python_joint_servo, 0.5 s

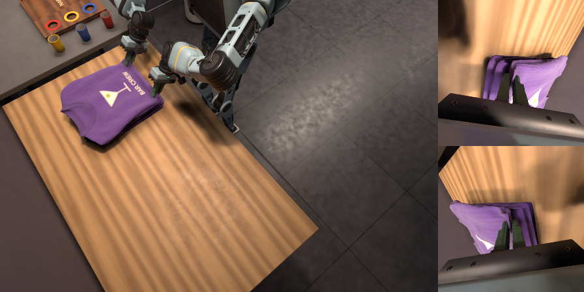R joints 69 32 -94 114 -159 80 0, 442 -98 82, 60 3 -80, -80 -2 -60, 8. L joints 90 28 -119 116 -153 74 21, 438 119 83, 61 2 -79, 79 2 61, 8. Torso joints 512. Base. Camera 689 856 1114, -28 -33 -90, -79 62 1
right.servo_j([1.202, 0.559, -1.649, 1.991, -2.774, 1.388, -0.004])
right.gripper.move(0.008)
left.servo_j([1.564, 0.495, -2.080, 2.022, -2.663, 1.293, 0.364])
left.gripper.move(0.008)
torso.move(0.512)
base.move(0.000, 0.000, 0.000)

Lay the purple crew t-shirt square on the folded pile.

right.servo_j([1.199, 0.559, -1.651, 1.998, -2.771, 1.397, -0.002])
left.servo_j([1.562, 0.494, -2.080, 2.031, -2.662, 1.302, 0.369])
